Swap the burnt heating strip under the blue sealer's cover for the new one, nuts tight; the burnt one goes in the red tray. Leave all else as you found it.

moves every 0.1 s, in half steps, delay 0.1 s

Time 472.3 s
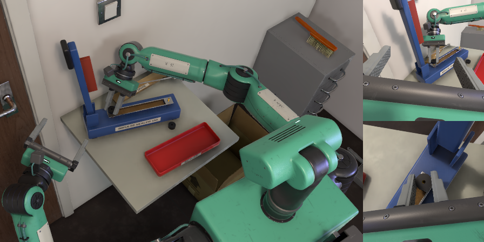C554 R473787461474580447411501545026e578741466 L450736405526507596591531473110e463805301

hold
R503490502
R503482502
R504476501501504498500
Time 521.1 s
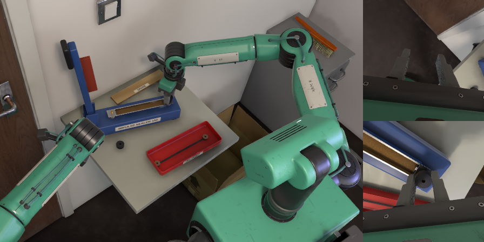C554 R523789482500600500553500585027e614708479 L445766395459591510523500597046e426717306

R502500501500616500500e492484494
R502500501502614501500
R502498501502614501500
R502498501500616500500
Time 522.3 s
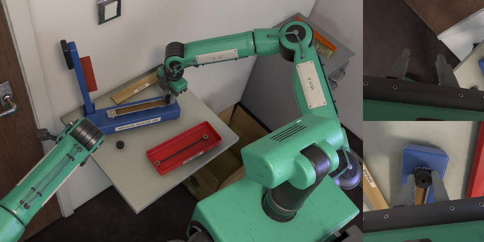C554 R523789483500600500566500425027e611700476 L445766395459591510523500597046e426717306

R501500498500480500509
R502500497502442501500
R504498498502404501500
R503498499500390500500
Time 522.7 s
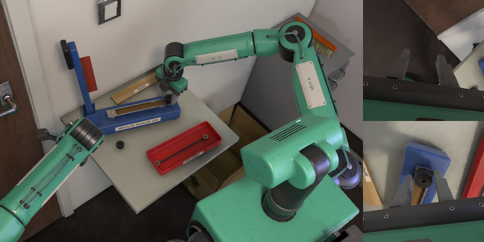C554 R523790482500600500581500441036e611701477 L445767395459591510523500597046e426717306

R503498499500388500500e499518504
R501498498500386500500
R501496498502386501500
R503498499500386500500
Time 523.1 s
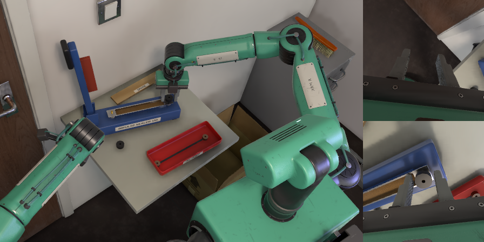C554 R523790482500600500597500523036e612705478 L445767395459591510523500597046e426718306

R503500499500386500500
R502500501500386500500e501514503
R503498499500384500500
R504498498500386500500
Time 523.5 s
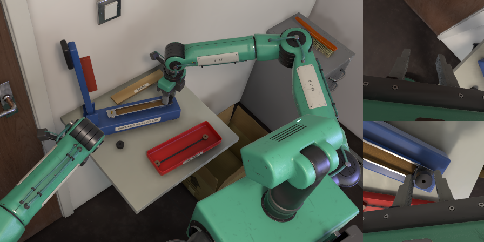C554 R523790483500600500544500590036e614709479 L445766395459591510523500597046e426717306

R503498499500386500500
R503498499500386500500e494510501
R503500499500386500500
R501498498500386500500
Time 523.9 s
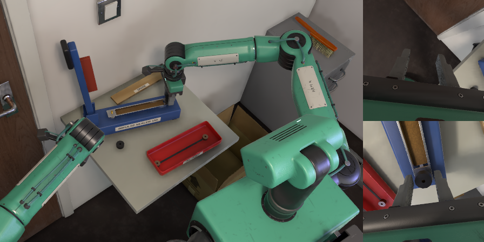C554 R523790483500600500459500591036e614711479 L445767395459591510523500597046e426717306

R501498498500386500500
R503498499500386500500
R503498499500386500500e497508501
R503498499500386500500
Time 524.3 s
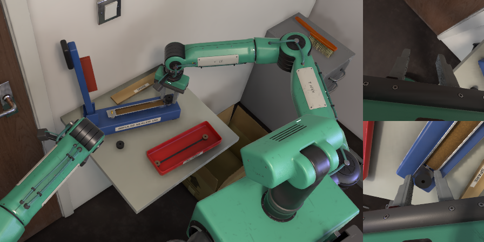C554 R523789482500600500404500526036e615715480 L445767395459591510523500597046e426717306

R503498499500386500500
R503500499500386500500
R503498499500396500484e497508501
R503498499500442500500
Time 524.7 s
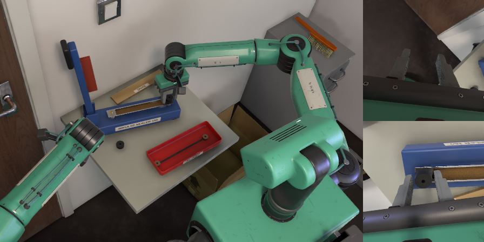C554 R523789482500600500418500442036e616717480 L445766395459591510523500597046e426718306

R501498498500496500500
R503498499500552500500
R503498499502594501500
R503498499502612501500e494492498
